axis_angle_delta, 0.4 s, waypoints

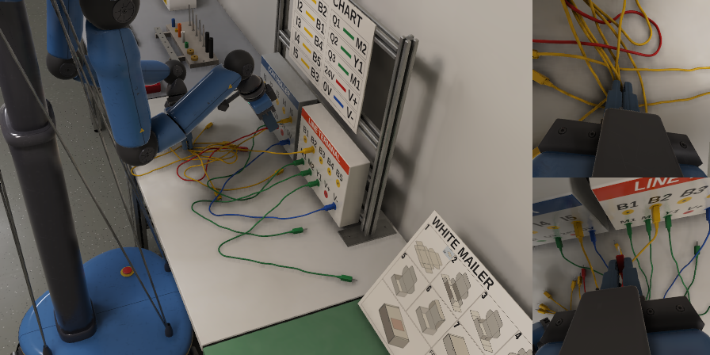R 487 -118 203, 44 1 -90, 0 -100 0, 11. L 307 89 24, -2 -59 -81, -100 3 0, 5. Base. Camera -98 -1372 1182, 32 69 -65, 92 -38 5

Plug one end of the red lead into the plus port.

right position: -0.1 -0.3 0.0; rotation: -0.93 -0.38 -0.01 0.4; gripper: 0.0
left position: 0.0 0.1 0.0; rotation: 0.82 0.54 -0.18 0.2; gripper: 0.0
base: 0.0 0.0 0.0
